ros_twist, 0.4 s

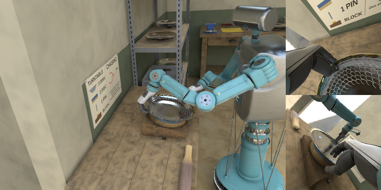R 444 70 117, 42 28 -86, 60 63 50, 43, tips 15 18 124, 24 75 125, 7 76 125. L 657 251 150, -13 -19 -97, -79 -57 21, 0, tips 14 -36 123, 24 -50 126, 5 -50 123. Base. Camera 376 1347 811, 24 -86 -44, -97 -23 -6

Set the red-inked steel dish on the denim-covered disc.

right_twist: {linear: {x: -0.019, y: 0.000, z: 0.106}, angular: {x: -0.06, y: 0.05, z: 0.00}}
right_gripper: {position: 0.043}
right_thumb: {thumb_x: 0.000, thumb_y: 0.000, thumb_z: 0.000}
right_index: {index_x: 0.000, index_y: 0.000, index_z: 0.000}
right_middle: {middle_x: 0.000, middle_y: 0.000, middle_z: 0.000}
left_twist: {linear: {x: 0.044, y: -0.088, z: 0.006}, angular: {x: 0.13, y: 0.01, z: -0.68}}
left_gripper: {position: 0.000}
left_thumb: {thumb_x: 0.000, thumb_y: 0.000, thumb_z: 0.000}
left_index: {index_x: 0.000, index_y: 0.000, index_z: 0.000}
left_middle: {middle_x: 0.000, middle_y: 0.000, middle_z: 0.000}
cmd_vel: {linear: {x: 0.000, y: 0.000}, angular: {z: 0.000}}
